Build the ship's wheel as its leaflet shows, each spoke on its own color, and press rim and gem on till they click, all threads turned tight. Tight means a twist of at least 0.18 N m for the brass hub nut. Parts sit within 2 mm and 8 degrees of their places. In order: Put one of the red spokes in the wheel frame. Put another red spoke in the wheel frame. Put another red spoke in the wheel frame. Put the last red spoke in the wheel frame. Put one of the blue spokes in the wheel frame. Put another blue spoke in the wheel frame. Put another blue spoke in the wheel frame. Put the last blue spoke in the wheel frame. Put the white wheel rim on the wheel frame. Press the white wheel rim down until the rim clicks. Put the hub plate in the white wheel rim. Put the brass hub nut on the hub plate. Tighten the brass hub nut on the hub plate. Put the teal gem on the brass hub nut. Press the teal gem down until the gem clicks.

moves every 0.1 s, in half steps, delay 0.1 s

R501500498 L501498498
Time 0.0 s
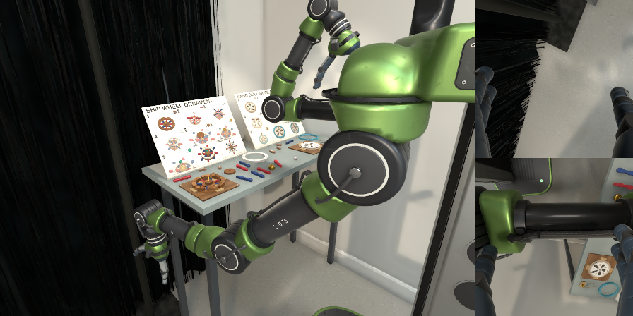C520 R582521464500600500417501556126t500425646i512574647m488574647e539542496 L417670436460588527573548451126t500575645i512426647m488426647e498607382

R501498498 L501496498
R501492498e500498500 L501492498e496490502
R503484499e500490500 L500484500e496482502
R504476498e500480500 L500476500e496474502
R504470498e500474500 L502466501e496466502
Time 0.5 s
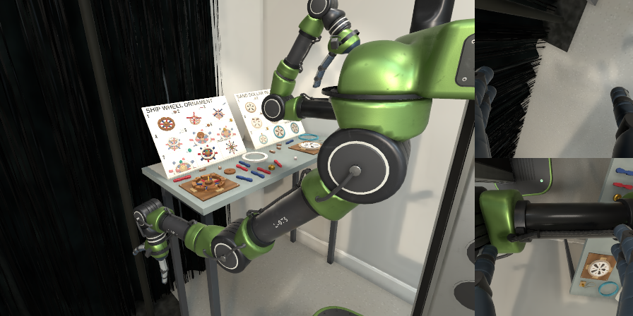C520 R582519464501600500417501556126t500425646i512574647m488574647e539541496 L417668436460588527573548451126t500575645i512426647m488426647e498606382

R501462498e500466500 L503458499e499458502
R501452498e500458500 L503450499e499450502
R501446498e500450500 L501444498e497446501
R503438499e500442500 L501438498e497446501
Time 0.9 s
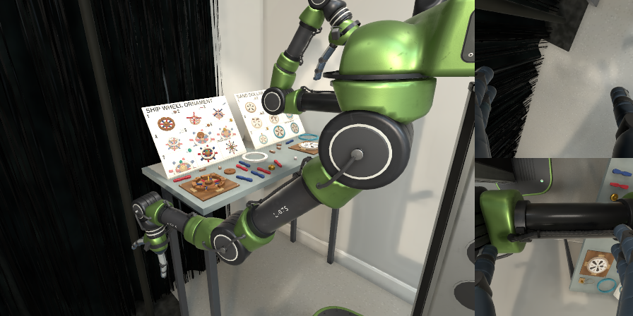C520 R582512464501600500417501556126t500425646i512574647m488574647e539535496 L417661436460588527573548451126t500575645i512426647m488426647e498600382

R503440499e500444500 L501440498e497446501
R503440499e500446500 L501442498e497446501
R502446497e498450499 L501446498e497446501
R502448497e498452499 L501446498e497446501
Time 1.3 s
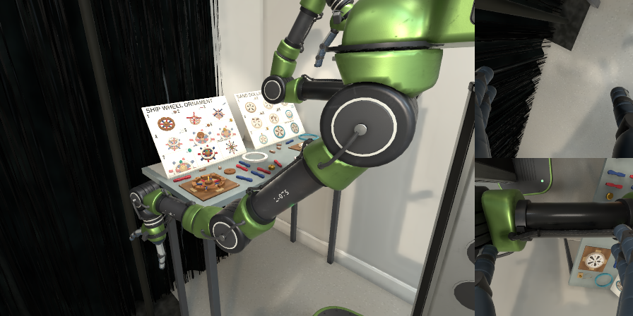C520 R582502464501600500417501556126t500425646i512574647m488574647e539525496 L417651436460588527573548451126t500575645i512426647m488426647e498592381

R501448498e498454499 L501446498e497446501
R501450498e500456500 L503448499e496446502
R503448499e500454500 L503448499e498446503
R503450499e500454500 L503448499e496446502
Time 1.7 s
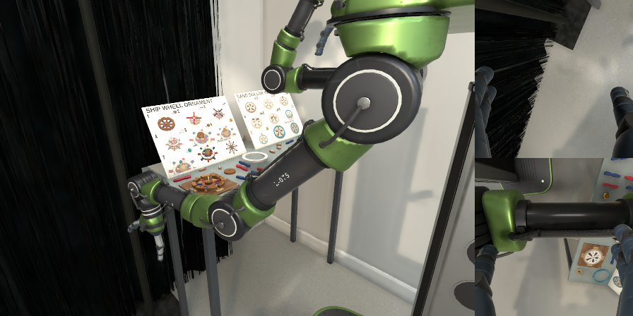C520 R582494464501600500417501556126t500425646i512574647m488574647e539517496 L417643436460588527573548451126t500575645i512426647m488426647e498583381

R503450499e500454500 L501448498e496444502
R501448498e498452499 L501446498e496444502
R502448497e498452499 L501446498e496444502
R502448497e498452499 L501446498e496444502
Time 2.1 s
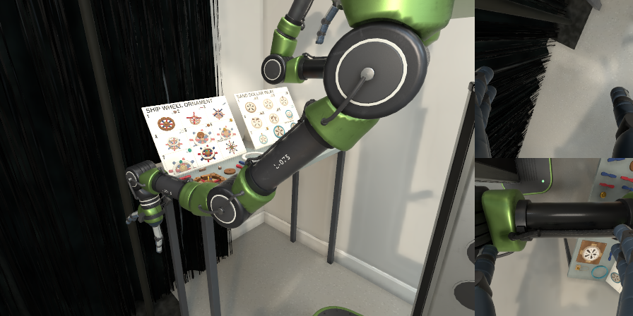C520 R582485464501600500417501556126t500425646i512574647m488574647e539508496 L417634436460588527573548451126t500575645i512426647m488426647e498574381

R502448497e500454500 L501448498e496444502
R503448499e500454500 L503448499e496444502
R503444499e500450500 L503444499e496444502
R503444499e500450500 L503444499e496444502
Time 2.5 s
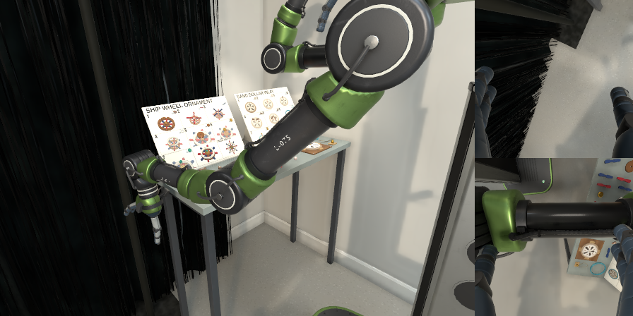C520 R582477464501600500417501556126t500425646i512574647m488574647e539499496 L417626436460588527573548451126t500575645i512426647m488426647e498566381

R501446498e498450499 L501444498e496444502
R501448498e498454499 L501446498e496444502
R501448498e498454499 L501446498e496444502
R502448497e500454500 L501448498e496444502
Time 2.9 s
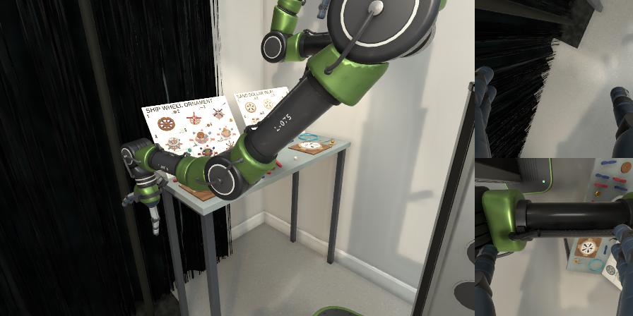C520 R582468464501600500417501556126t500425646i512574647m488574647e539490496 L417616436460588527573548451126t500575645i512426647m488426647e498557381

R504448498e500454500 L501448498e496444502
R504450498e500454500 L503448499e496444502
R503446499e500452500 L503444499e496444502
R501446498e498452499 L503446499e496444502
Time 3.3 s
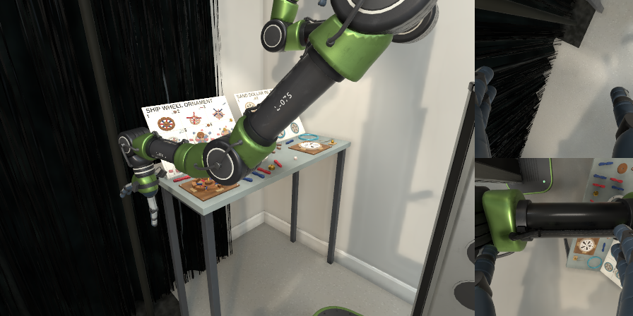C520 R582459464501600500417501556126t500425646i512574647m488574647e539482496 L417608436460588527573548451126t500575645i512426647m488426647e498548381

R501448498e498454499 L501448498e496444502
R502448497e498452499 L501446498e496444502
R504450498e500454500 L501448498e496444502
R504448498e500452500 L501446498e496444502
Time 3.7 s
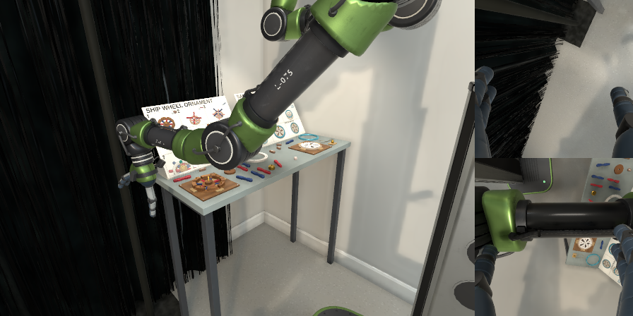C520 R582450464501600500417501556126t500425646i512574647m488574647e539473496 L417599436460588527573548451126t500575645i512426647m488426647e498539381

R503448499e500454500 L503448499e496444502
R501448498e498454499 L503446499e496444502
R501446498e498452499 L503444499e496444502
R502448497e498454499 L501448498e496444502
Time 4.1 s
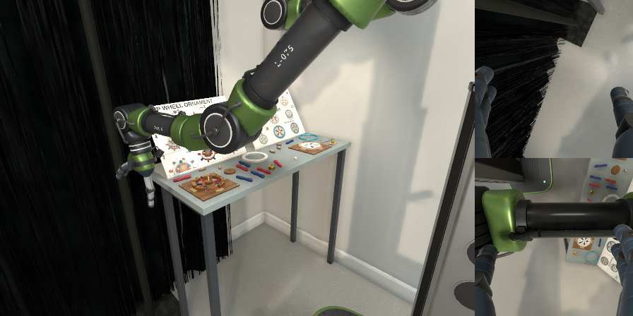C520 R582442464501600500417501556126t500425646i512574647m488574647e539464496 L417591436460588527573548451126t500575645i512426647m488426647e498531381

R504448498e500454500 L501448498e496444502
R504448498e500454500 L501448498e496444502
R503448499e500454500 L501446498e496444502
R501448498e498454499 L501446498e496444502
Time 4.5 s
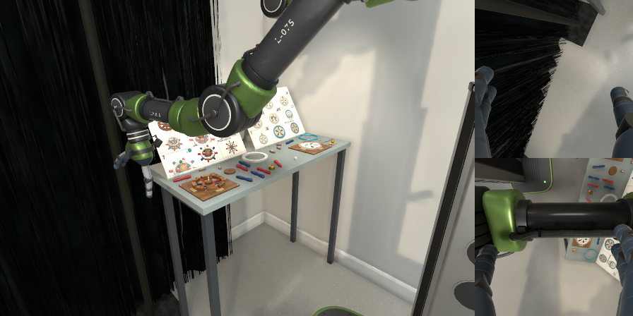C520 R582433464501600500417501556126t500425646i512574647m488574647e539456496 L417582436460588527573548451126t500575645i512426647m488426647e498522381

R501450498e498456499 L503448499e496444502
R502452497e498458499 L503452499e496444502
R504458498e500464500 L503458499e496444502
R504466498e500472500 L502466497e496450502
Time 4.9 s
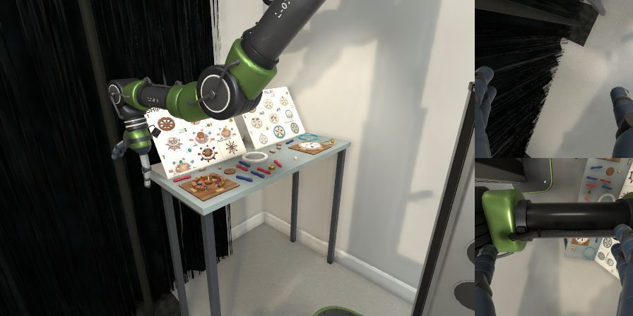C520 R582425464501600500417501556126t500425646i512574647m488574647e539447496 L417574436460588527573548451126t500575645i512426647m488426647e498513381

R503476499 L502474497e496462502
R501484498 L501482498
hold
hold
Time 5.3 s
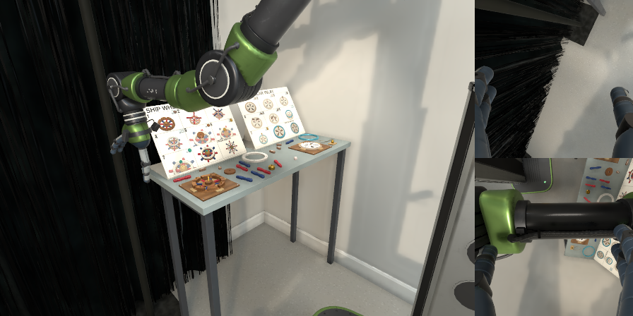C520 R582421464501600500417501556126t500425646i512574647m488574647e539443496 L417570436460588527573548451126t500575645i512426647m488426647e498507381

hold
hold
R504498498
hold
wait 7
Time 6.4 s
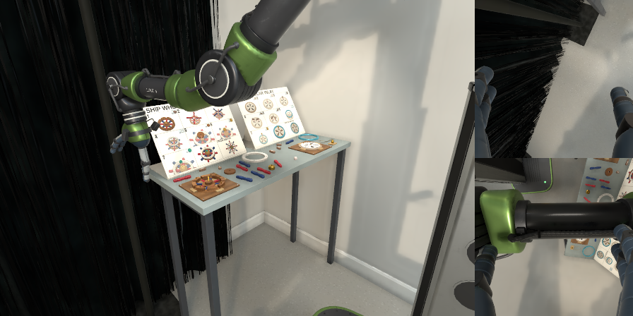C520 R581421464501600500417501556126t500425646i512574647m488574647e539442496 L417570436460588527573548451126t500575645i512426647m488426647e498507382

R495504504490500486500t500502500i500498500m500498500 L508498495501500503500
R485512512477502469500t500511500i500489500m500489500 L514500490502502504500
R472524523458502446500t500512500i500488500m500488500 L525504483505504508500
R463538533444504427500t500511499i500489499m500489499 L533508478505506508500
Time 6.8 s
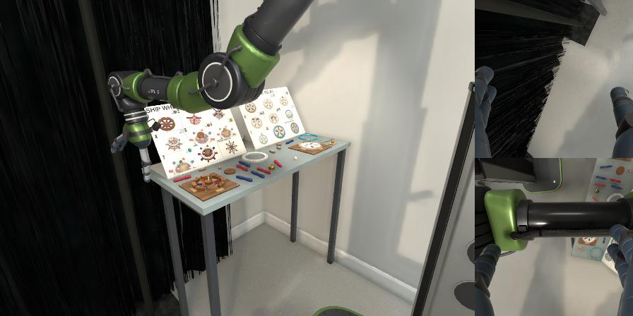C520 R580422465511599492418514556117t500432646i512566647m488566647e539447496 L418570435459587528572549451126t500575645i512426647m488426647e500508381

R457554539430504409500t500510499i500490499m500490499 L537510474504506509500
R457568539421506396500t500511500i500489500m500489500 L540508473504508509500
R462574535417506392500t500512500i500488500m500488500 L543508473504508509500
R467576531417504392500t500512499i500488498m500488498 L546508472505508510500
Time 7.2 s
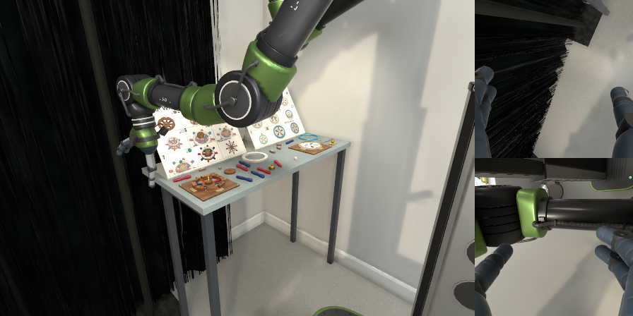C520 R574430471557569455443572539090t500446645i512553647m488553647e548482490 L424572432456584531567554450126t500575645i512426647m488426647e508516375

R471572527419504395500t500512494i500488493m500488493 L550508470505508508500
R472570525421502399500t500513488i500487487m500487487 L550510470505510508500
R472566525424502403500t500513486i500488487m500488487 L550510470505510508500
R471562527424502406500t500511490i500489491m500489491 L550512472505510508500
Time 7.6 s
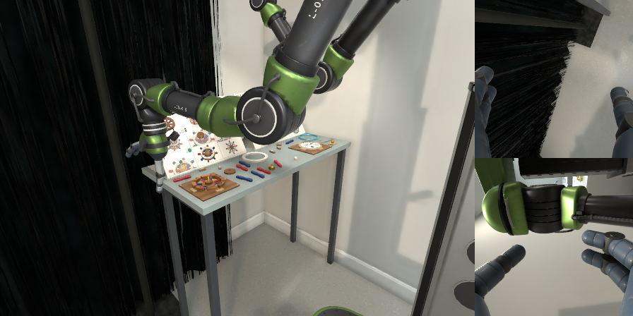C520 R569440475577499436499600497056t500462637i512535637m488535637e571515472 L432573427454581536562559448126t500575645i512426647m488426647e517523369

R470558529428502408500t500511495i500490496m500490496 L550512472505512508500
R467558531430500412500t500509498i500491499m500491499 L553512472503512507500
R465558533432500415500 L553514472503512507500
R462558535433500418500t500506500i500495500m500495500 L553514472503512507500
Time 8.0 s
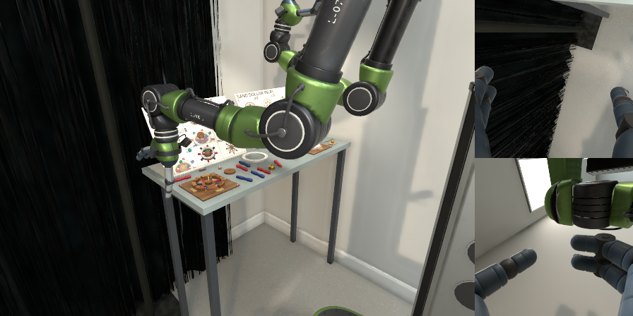C520 R563449481558436451548577457031t500475630i512524631m488524631e597530451 L440575422453578541556562445126t500575645i512426647m488426647e527527362

R461560537434502421500t500503499i500498499m500498499 L555516473503514507500
R461562539434502424500t500508496i500494497m500494497 L555516473503514507500
R462566542437502428500t500503499i500498499m500498499 L555518473503514507500
R463570541437502430500t500506497i500495498m500495498 L556518474501516506500
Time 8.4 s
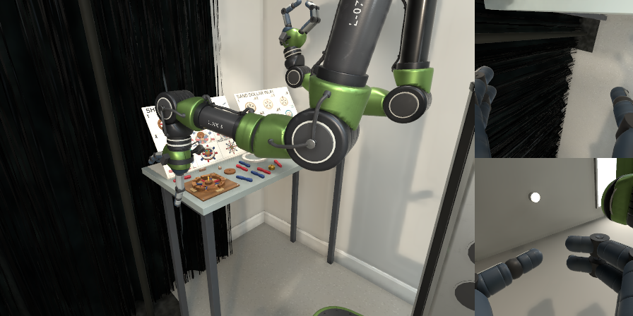C520 R555458488520404482572527436020t500482627i512519629m488519629e618532433 L449578418453576546549565442126t500575645i512426647m488426647e537530356

R463576541441502432500t500500501i500500501m500500501 L556520474501516506500
R467578538442502433500t500497502 L556522474501516506500
R470582538443502436500i500502502m500502502 L556522474501516506500
R474584534444502439500 L558524475501518506500
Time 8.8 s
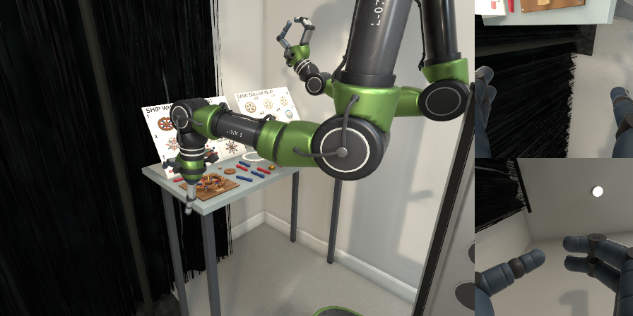C520 R548471496482403516572476435019t500482628i512518630m488518630e633528420 L458582414455574551542567439126t500575645i512426647m488426647e546532349

R478588531445502440500 L560526476501518506500
R483590527446502443500 L560528476502520504500
R488592523448502444500 L560528476501520503500
R492594521447502448500 L561530474501520503500
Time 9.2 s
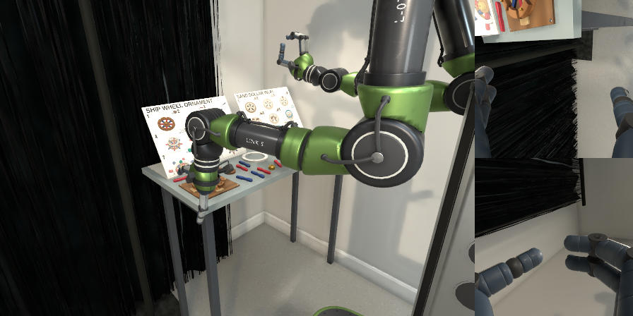C520 R543486502452424545555435448021t500480629i512519631m488519631e642523411 L468586410459572556533569435126t500575645i512426647m488426647e556532343

R498596518440500456500 L563532475500520504500
R506598518434502466500 L563534475500520504500
R511602516421504479500 L565536475501522503500
R515608514412508490500 L566538473501522503500
